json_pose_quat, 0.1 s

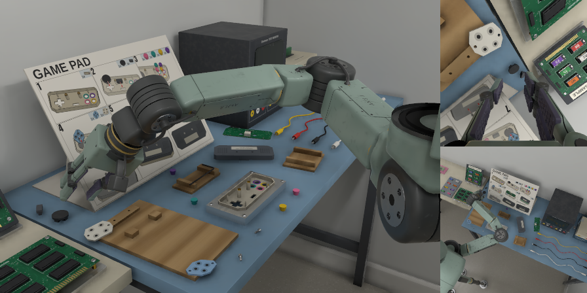R 783 122 74, 65 15 -75, 37 79 48, 39. Base. Camera 153 576 487, 53 -75 -41, -82 -58 0
{"arm": {"position": [0.783, 0.122, 0.074], "rotation": [0.310, 0.269, 0.895, 0.178], "gripper": 0.039}, "base": [0.000, 0.000, 0.000]}

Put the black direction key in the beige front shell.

{"arm": {"position": [0.785, 0.122, 0.074], "rotation": [0.310, 0.266, 0.895, 0.180]}}
